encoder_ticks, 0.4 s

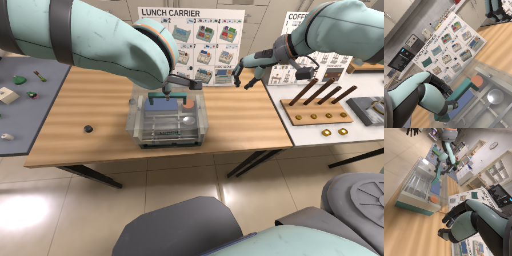R joints 69 105 -50 124 127 -56 4, 451 -281 212, 0 0 -100, 67 74 0, 13, tips 12 26 104, 18 52 105, 3 52 105. L joints 131 36 -99 111 95 -75 119, 475 -56 201, 0 1 -100, -97 22 0, 10, tips 13 -26 104, 17 -49 105, 3 -49 105. Torso joints 170. Base. Camera 181 -25 508, 47 -19 -86, -28 -96 6
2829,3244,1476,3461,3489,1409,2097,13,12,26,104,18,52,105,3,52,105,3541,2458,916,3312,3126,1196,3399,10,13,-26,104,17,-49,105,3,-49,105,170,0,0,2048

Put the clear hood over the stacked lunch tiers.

2829,3244,1476,3461,3489,1409,2097,13,12,26,104,18,51,105,3,52,105,3530,2450,910,3315,3106,1198,3413,0,14,-51,94,17,-35,99,4,-39,100,170,0,0,2048
